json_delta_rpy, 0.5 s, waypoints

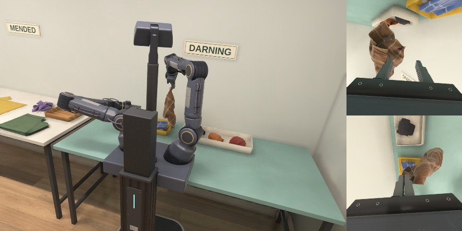R 430 19 449, 50 1 -87, -87 -2 -50, 2. L 394 247 253, 57 -80 -17, 82 58 0, 55. Base. Camera -987 -358 861, 89 23 -40, 28 -96 8

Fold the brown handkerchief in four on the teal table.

{"right": {"position": {"x": 0.0, "y": -1.3, "z": 0.0}, "grip": 0.03}, "left": {"position": {"x": 0.1, "y": -1.0, "z": 0.2}, "rotation": {"roll": -0.2, "pitch": 0.5, "yaw": 0.3}}, "base": {"forward": -4.3, "left": 147.1, "turn_left": 0.1}}
